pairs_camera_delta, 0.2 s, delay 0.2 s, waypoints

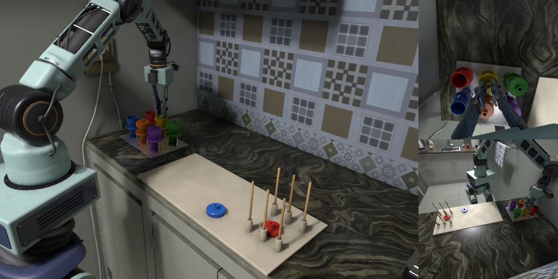R -191 -107 1294, -2 91 42, 89 21 -41, 13. Base. Camera 560, 2 -91 -42

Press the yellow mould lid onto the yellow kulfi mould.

position x=+0 y=+0 z=+0 rotation rx=-0.2 ry=-0.6 rz=+0.2 grip=+12 | base forward=+0 left=+0 turn_left=+0.0
